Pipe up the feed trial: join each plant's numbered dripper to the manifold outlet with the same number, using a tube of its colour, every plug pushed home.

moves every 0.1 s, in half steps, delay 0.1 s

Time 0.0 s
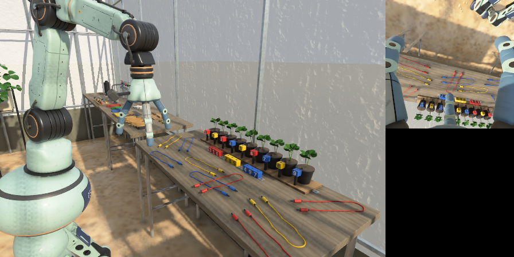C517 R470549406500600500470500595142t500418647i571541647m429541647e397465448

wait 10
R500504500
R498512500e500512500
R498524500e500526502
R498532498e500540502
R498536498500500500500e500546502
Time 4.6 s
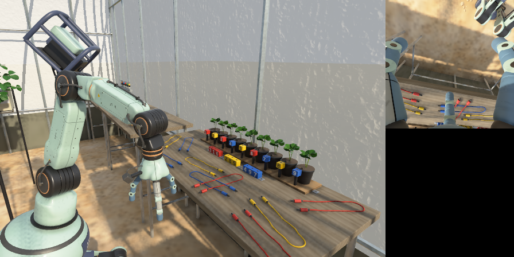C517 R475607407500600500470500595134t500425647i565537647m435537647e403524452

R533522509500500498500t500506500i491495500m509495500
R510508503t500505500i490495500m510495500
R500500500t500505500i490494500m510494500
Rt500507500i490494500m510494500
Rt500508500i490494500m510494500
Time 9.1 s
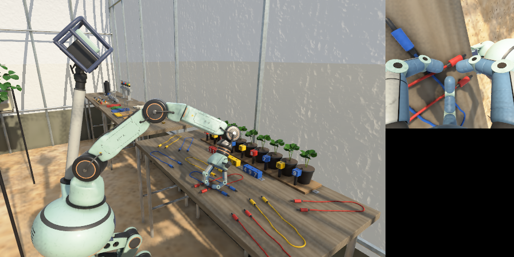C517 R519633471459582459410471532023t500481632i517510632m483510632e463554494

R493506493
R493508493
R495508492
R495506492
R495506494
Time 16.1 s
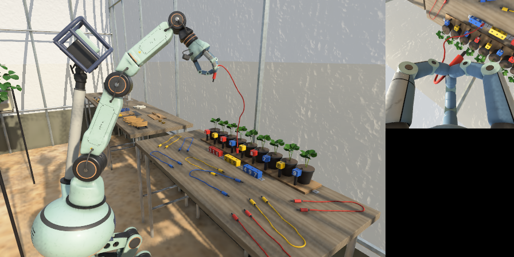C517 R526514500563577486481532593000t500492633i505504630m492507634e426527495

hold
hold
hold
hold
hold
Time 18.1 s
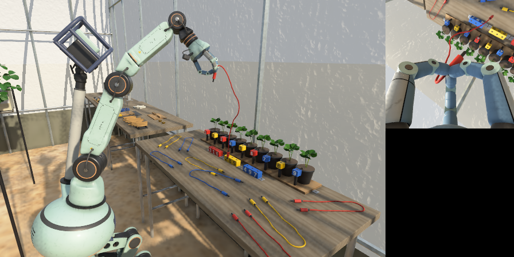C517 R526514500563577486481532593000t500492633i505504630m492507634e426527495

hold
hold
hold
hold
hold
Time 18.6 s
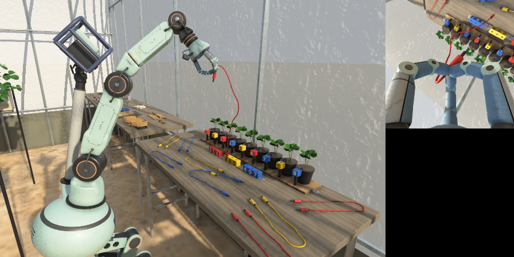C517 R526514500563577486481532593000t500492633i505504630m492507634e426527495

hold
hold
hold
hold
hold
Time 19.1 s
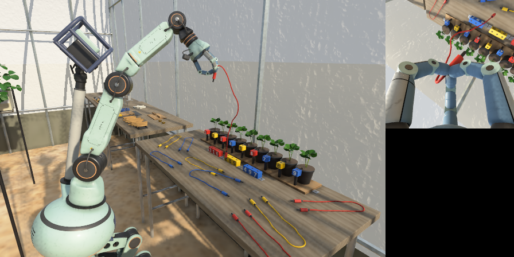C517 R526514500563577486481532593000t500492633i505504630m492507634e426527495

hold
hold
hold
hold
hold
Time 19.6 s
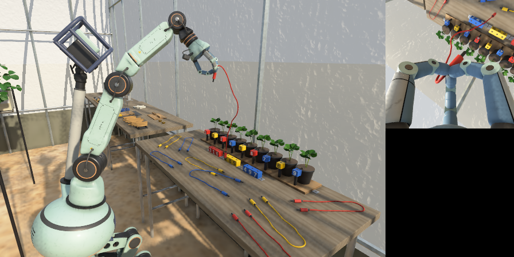C517 R526514500563577486481532593000t500492633i505504630m492507634e426527495

hold
hold
hold
hold
hold
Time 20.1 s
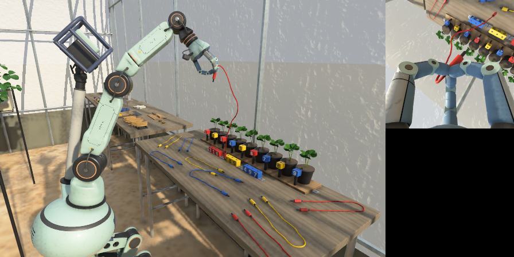C517 R526514500563577486481532593000t500492633i505504630m492507634e426527495

hold
hold
R487510511500508504500
R470522523503518508500
R453530536503528510500
R439538543501538510500t500516487i484490486m520486480
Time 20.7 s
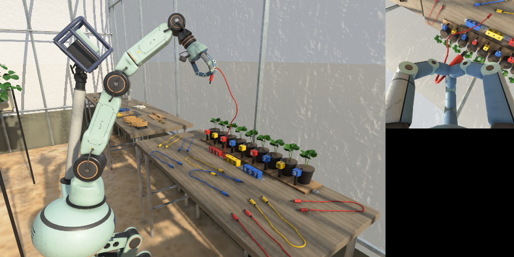C517 R522517503558579482488530595000t500492633i505504630m492507634e424526496

R438544553498544504500t500518485i483489483m522485477
R447546563496544498500t500520483i481488480m524484474
R469550579495536494500t500520482i480487479m525483472
R494558595495528492500
R516562597497518494500
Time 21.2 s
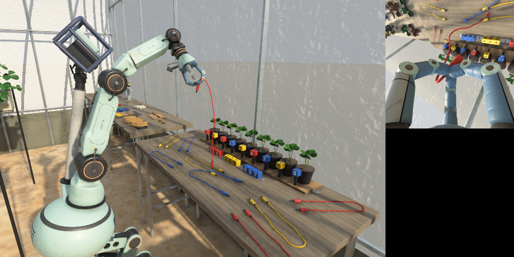C517 R509530520548578460523532592000t500492634i505504630m492507634e418524500

R528564594500508498500
R534570591500502498500t500517485i483489483m522485477
R534576587498500498500t500515488i485490487m519487481
R531580582498500498500
R527586578496498496500
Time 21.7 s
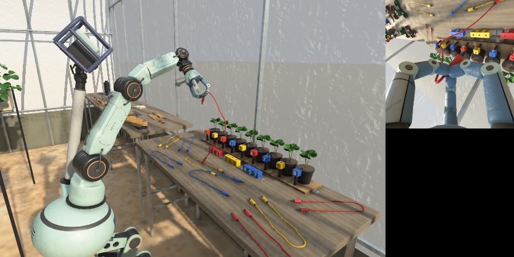C517 R517549545548576455530533589000t500492634i505504631m492507634e429534516

R524592570494498495500
R519596563493498493500
R517602555493496493500
R514608549491494493500t500517486i484490485m520486479
R512608543491492493500
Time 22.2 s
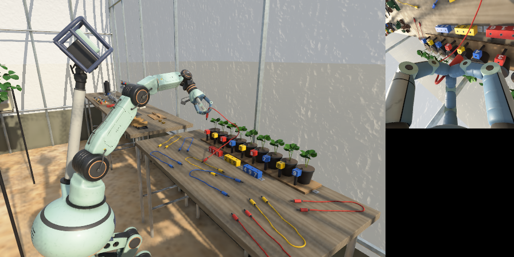C517 R524575563553570451531538587000t500492634i505504631m492507634e435543527

R509608539493490493500t500516487i485490486m520486480
R509600535495492494500t500517486i483489484m521485478
R509594533496494496500t500519484i481488481m523484475
R511584531498494498500i482488482m523485476
R513572529t500516488i485490487m519487481
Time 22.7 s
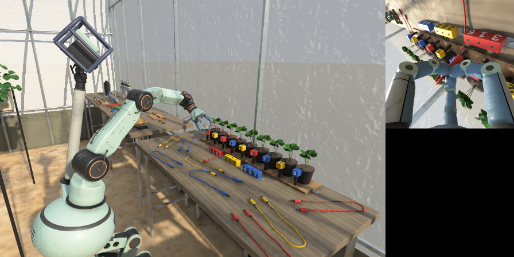C517 R527603573559564451527542587000t500492634i505504631m492507634e437550535

R512558525500498500500t500516486i484490485m520486479
R514550521t500516487i485490486m520486481
R511536515
R509524509
R503512506
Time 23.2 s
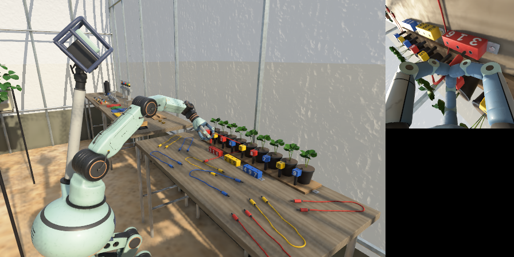C517 R530617579560563451526542587000t500492634i505504631m492507634e441560541

R500504502
hold
hold
R502500500506500495500
R502502500509500491500
R500504500511500489500
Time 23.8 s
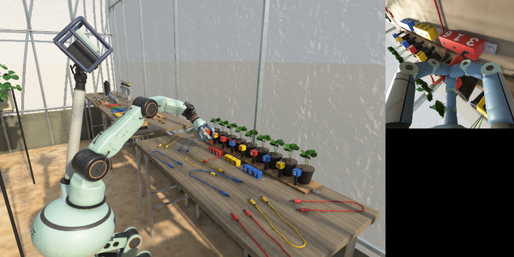C517 R531618579561563452526540588000t500492634i505504631m492507634e441560541

R500504500511500491500
R502506500507500493500
R506504499
R506506499
R508504499
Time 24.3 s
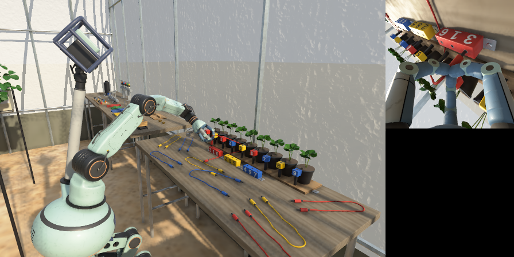C517 R531619579566562457529532590000t500492634i505504631m492507634e440557540

R508504501
R506506501
R502508500
R500508498
R498508500t500518485i483489483m522485477
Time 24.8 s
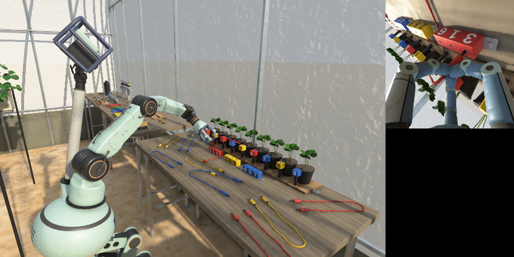C517 R533620580566562457529532590000t500492634i505504631m492507634e441559540

R498508500t500517486i484489485m521486479
Rt500518484i482488482m523485476
R500508500t500520482i480487479m525484473
Rt500521481i479487477m525483471
hold
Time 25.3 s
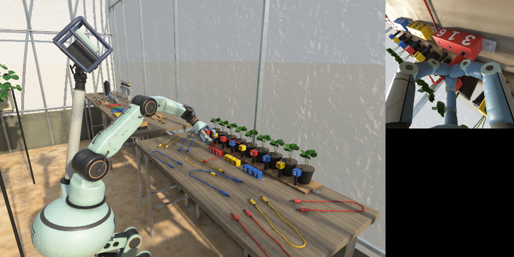C517 R533621580566562457529532590000t500492634i505504631m492507634e441559540

hold
R500514500
R500520500
R500524500
R500524500
R502528500
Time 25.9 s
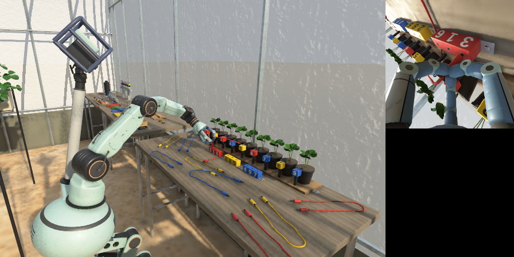C517 R532622580566562457529531590000t500492634i505504631m492507634e441559540

R502532500
R502538500
R504534500
R502534500i480487479
R502532500
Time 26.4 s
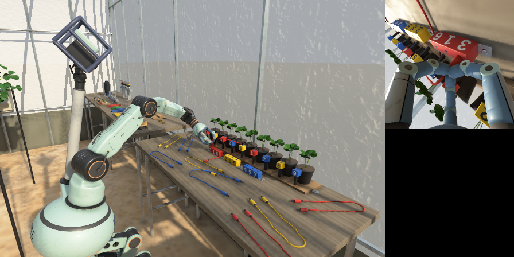C517 R532624579566561457529531590000t500492633i504503630m491506634e442560541

R502522500t500522482
R502512500
R502502500
R502494500
R502494500i480487478
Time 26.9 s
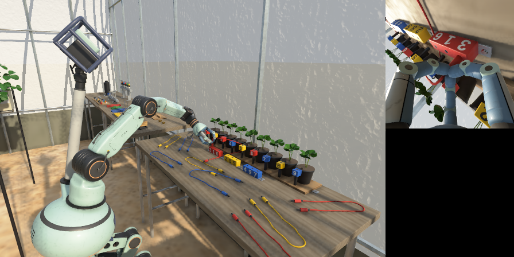C517 R532624580565562457529532590000t500492634i504504631m492506635e441559540

R502494500
Rm526483470
hold
hold
hold
hold
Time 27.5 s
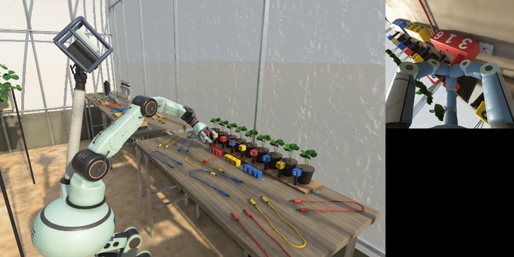C517 R533623580565562457529532590000t500493634i504504632m493507635e441559540

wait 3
Rt500519484i482488480m523484475
Rt500517486i483489483m521485478
R500506500t500513489i488492487m516487483
R500512500t500501495i499498495m504494491
R500510500t500490499i510504500m493501497
R500502500t500488500i512506501m491503498
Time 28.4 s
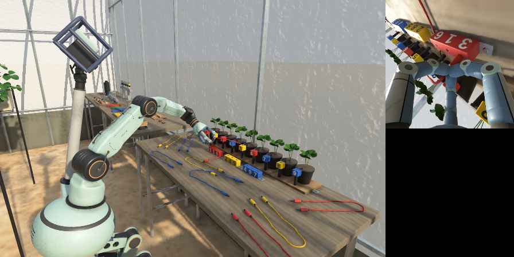C517 R532623580566562457529531590001t500491632i505503630m492507633e441559540

R494486503t500488501i511506503m490504500
R486470505t500495500i508505503m494503501
R472460498i503502502m498501501
R457452488t500501500i501500501
R447454466
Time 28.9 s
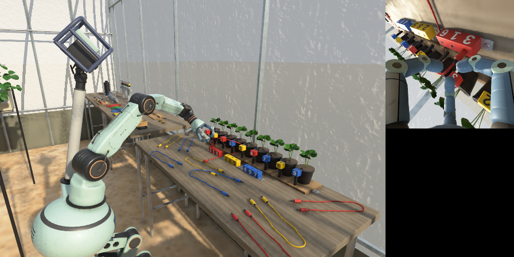C517 R528617580566562457529532590024t500480633i517510633m483510632e439556539

R443464447
R442474435
R443482427
R445486424
R445486426
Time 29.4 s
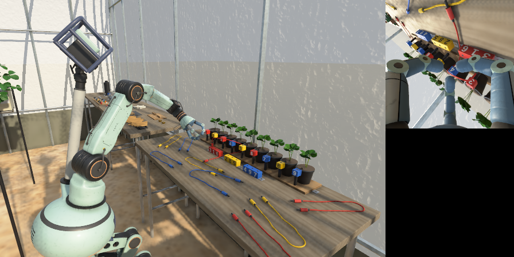C517 R512609564566562458529531591023t500480633i517509633m483510633e429538525

R452488434
R463492447
R479496470
hold
R500500500
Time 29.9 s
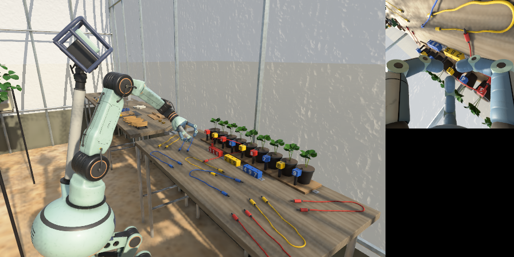C517 R502606550566562457529531590023t500481633i517509633m483510633e420528512

hold
hold
B507500500
B521500500
B537500500
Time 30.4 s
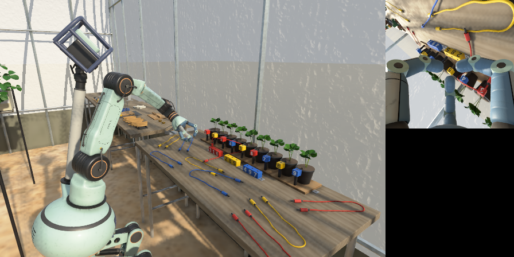C517 R503606551566562457529531590023t500480633i517509633m483510633e421528512

B547501500
B549501500
B542500500
B528500500
B511500500
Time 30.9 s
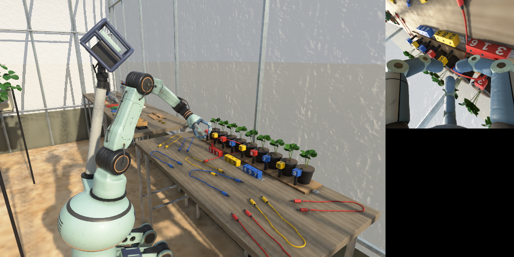C517 R525607564565562457529532590023t500481633i517509633m483510633e441528524

hold
hold
hold
hold
hold
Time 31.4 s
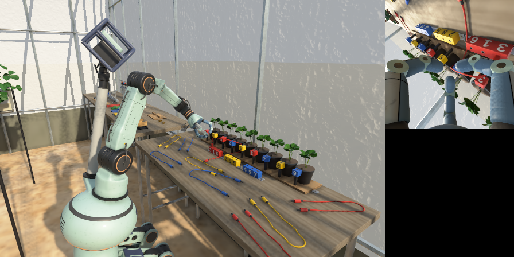C517 R525606564565562457529532590023t500481633i517509633m483510633e443528526

hold
R501510494503512510500
R505522488506526522500
R508534481509536531500
R510540475509544539500
R510542473510548541500
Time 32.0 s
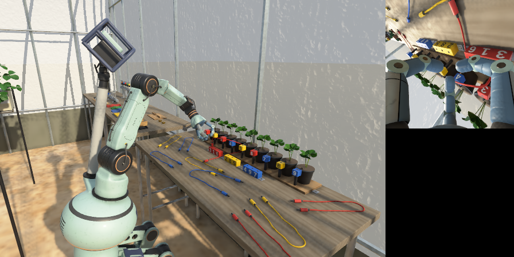C517 R525611562548572450539533586023t500481633i517509633m483510633e447531529

R510544475512548541500
R510544473512548541500
R512544471512548541500
R512544471510548541500
R510544473509546539500
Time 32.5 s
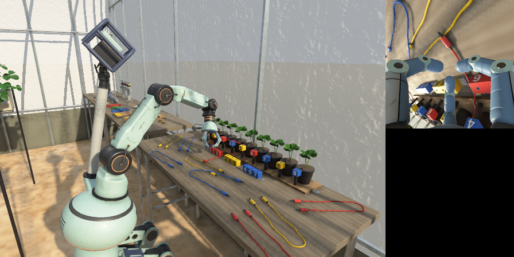C517 R526623554493586450559544567023t500481633i517509633m483510633e465545535

R508540475509540533500
R504530480506530526500
R503516490503516516500
hold
R498500500
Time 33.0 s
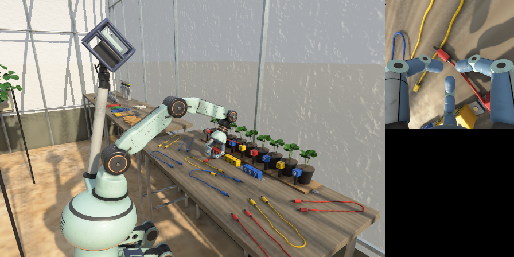C517 R527632549455582464564557551023t500481633i517509633m483510633e481559533

hold
R500500500
hold
R498502498
R495506494
R494506495
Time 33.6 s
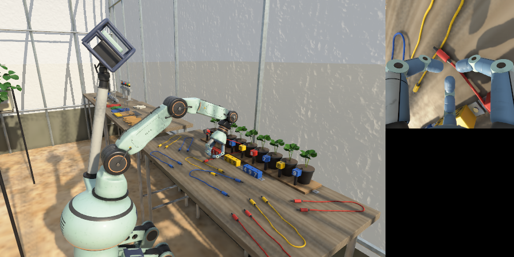C517 R527632549455582464564558551023t500481633i517509633m483510633e480559533

R494506495
R494506495
R494508495
R494508495
R494506495
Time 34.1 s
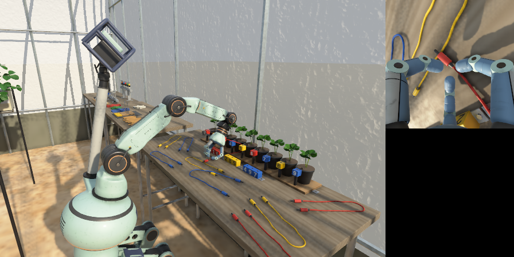C517 R525634547455582464564558551023t500481633i517509633m483510633e479557532

R493506493502498500500
R494506495
R496506496
R500508498
R502510500
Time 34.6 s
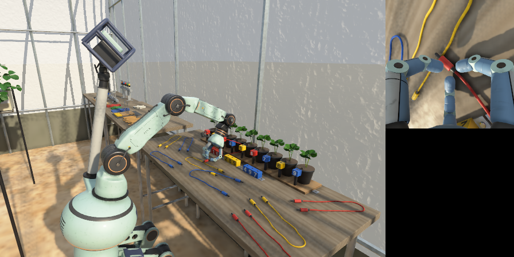C517 R523636546456582464563557552023t500481633i517509633m483510633e478555532

R500510502
R500500500
Ri500501500
hold
hold
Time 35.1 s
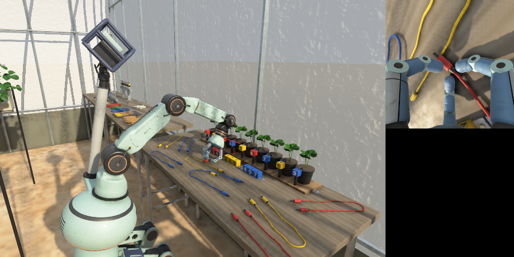C517 R524637546456582464564557552022t500481633i517510633m483509633e479556532

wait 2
R498502500498500500500t500503500i498499500m502499500
Rt500505500i495497500m504498500
R500504502t500505500m504498500
Rt500505500i495497500m505498500
R500504500t500504500i495498500m505498500
Rt500499500i495498500m505498500
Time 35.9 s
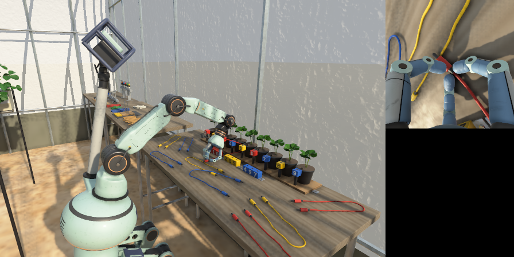C517 R523637546456582463564557552013t500486633i512506633m487507633e479556532

Ri495498500m505498500
R500502500i495497499m505497500
R500494500t500501500i498499499m501499499
R500484500t500504498i495498496m505498496
R500476500t500506497i493497494m507497494
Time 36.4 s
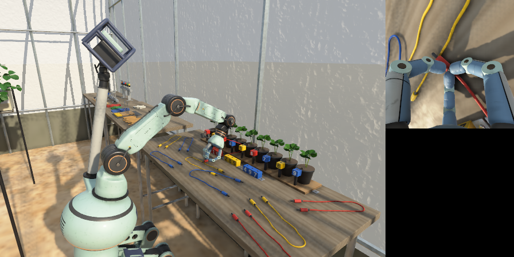C517 R523637546456582463563558552007t500485633i508504634m491504634e479556532

R500472500i492496494m508497494
R500472500t500504498i491496494m509496494
R500474500t500504498i491496493m509496493
R500484500m510496493
Ri490497493
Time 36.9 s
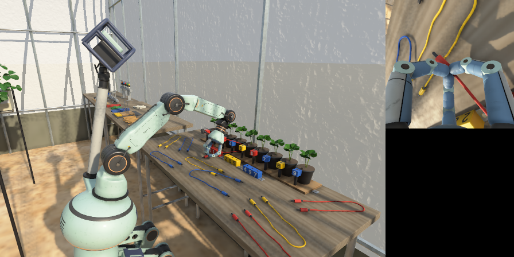C517 R523630546456582463564557552002t500491630i508502633m491503633e477554531

Rt500502500
hold
R500498500502500498500t500504498i487495490m512496491
R505484508509496493500t500505497i486494489m514495490
R512468519519492486500t500506497i485494488m515494489
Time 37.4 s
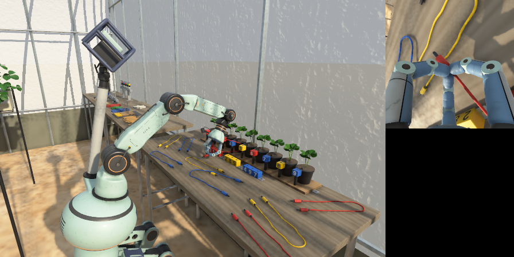C517 R524629546456582464564557552002t500491630i508502633m491503633e477553531

R519458531530488479500i484493488
R523454538542484472500t500506496i483493487m516494488
R526454542547482468500t500507496i483492486m517493487
R526458542547482468500t500508495i482492485m518493486
R528458544547484468500i481492484m519492485
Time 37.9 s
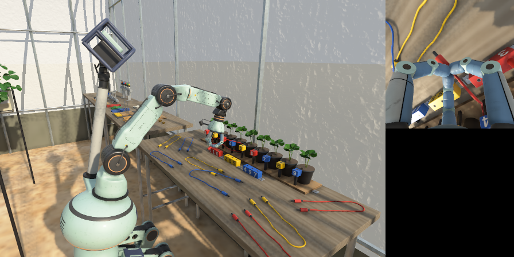C517 R529619555479597488565523573001t500492630i508502633m491502633e467541525

R528458544549484468500t500509494i480491483m519492484
R528460542549482468500t500510493i479491482m520491483
R530462542547482468500i479490481m521491482
R528462544547482468500t500511492i478490480m521491481
R528464544549482468500m522490480
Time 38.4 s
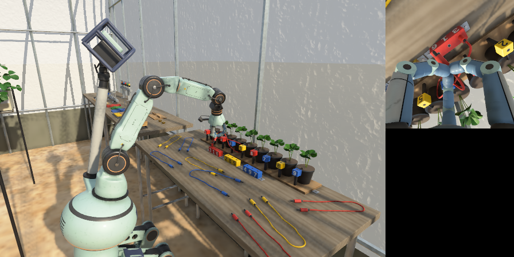C517 R538608568507595530551471581001t500492630i508502634m491502634e455531517

R528470544548482470500t500512491i477489478m522490479
R528478542544484470500
R528490540540486472500t500513491i476489477m524490478
R523504538534488477500t500513490i475488476m524489477
R516518527523492486500
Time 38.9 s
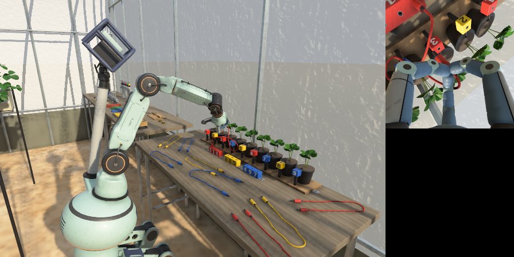C517 R546600581524570567524429566001t500493630i508502634m491502634e453529514

R509524515t500514489i474488474m525488475
R503516506t500515488i474487473m526488474
hold
Ri473487471m527488472
hold
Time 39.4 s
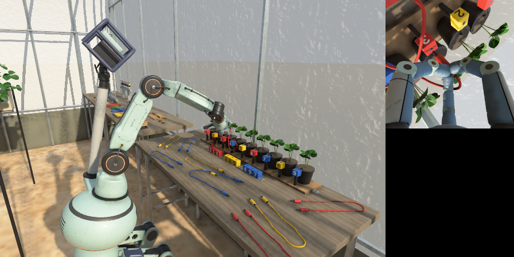C517 R549603585525562574517421560000t500493630i508502634m491502634e456531515

R500502502
R500506502500500498500
R500512502
R500510504
R502508504
R504506504
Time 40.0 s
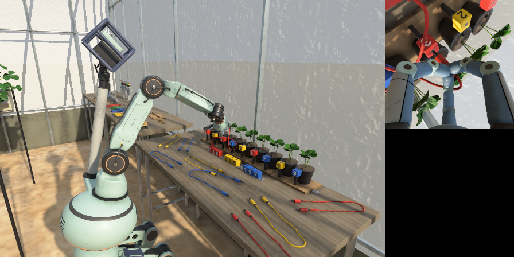C517 R549605586526562574516421560000t500493630i508502634m491502634e457532516

R506504505
R506504505
R504504504
R502506502
R500508500t500514489i474487474m525488475
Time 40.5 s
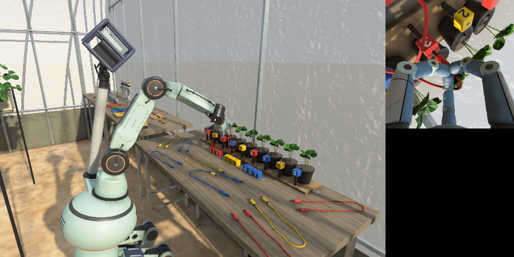C517 R550606587526562574516421560000t500493630i508502634m491502634e458533516

R500510500t500516488i472486471m527487472
R500510500
hold
hold
R500512500
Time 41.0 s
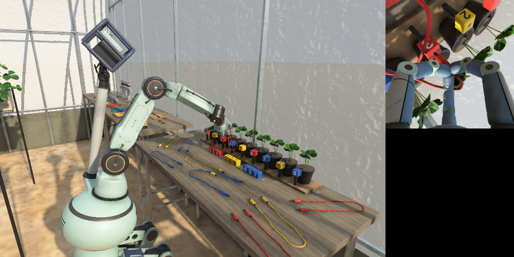C517 R550607586526562574516421559000t500494631i508503635m491503634e458533516

R500518500t500516487i472485470m528486471
R500522502
R500524502500500500500
R502528502
R504532502m528485470
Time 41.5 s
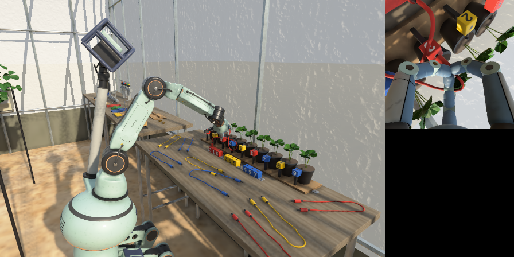C517 R549609586526561575516421559000t500495630i508504635m491504635e459533516

R504536502i471484470
R502534504
Ri471483470
hold
R505522506
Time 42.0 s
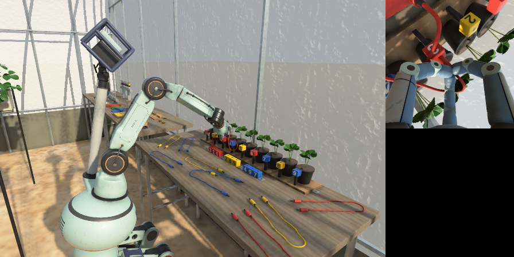C517 R549610586527560575515420558000t500497630i508506634m491505635e459533517

R505512506
R505502506
R503494506
R502494504
Rt500516486i471484469
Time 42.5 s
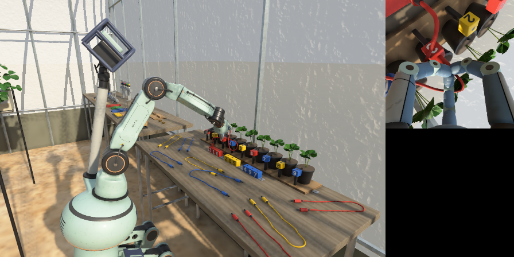C517 R549609586526561575516421559000t500494631i508504635m491503635e459533516

hold
hold
R502504504t500514487i474487472m526488472
R502508504t500504494i486494485m514495485
R502504502t500492500i502503495m498504495
R502498500t500487502i509507498m492507498
